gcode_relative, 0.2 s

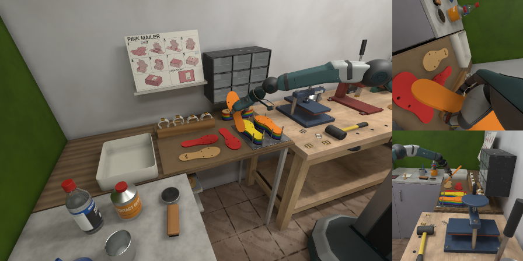R 674 -534 1095, -4 -54 -84, 100 -8 0, 27, tips 16 17 124, 15 74 125, 6 45 62. Base. Camera 1117 268 1581, -21 -81 -54, -95 29 -6

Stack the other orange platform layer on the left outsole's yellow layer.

G91 G1 X0.0 Y0.0 Z0.0 A0.0 B0.0 C0.0 S12.6
M100 (base) -45.0 0.0 0.0
